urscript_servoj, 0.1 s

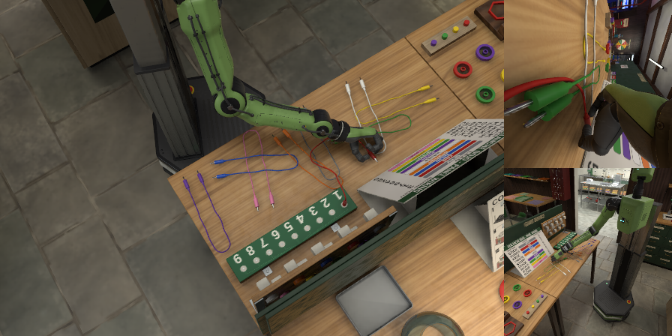R joints 2 29 65 -11 -30, 516 -484 825, 35 -70 -62, 89 45 1, 9, tips 18 30 106, 18 64 108, 6 43 74, -10 40 66. Torso joints 833. Base. Camera 136 -1114 2512, 0 36 -93, 99 -15 -6
servoj([0.0330, 0.5020, 1.1335, -0.2000, -0.5317])
rq_move(232)
set_thumb([0.018, 0.030, 0.106])
set_index([0.018, 0.064, 0.108])
set_middle([0.006, 0.043, 0.074])
set_ring([-0.010, 0.040, 0.066])
set_torso([0.833])
set_base([0.000, 0.000, 0.0000])

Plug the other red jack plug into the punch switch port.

servoj([0.0462, 0.4929, 1.1017, -0.1829, -0.5422])
set_index([0.018, 0.063, 0.107])
set_ring([-0.010, 0.040, 0.065])
set_base([0.000, 0.000, -0.0002])
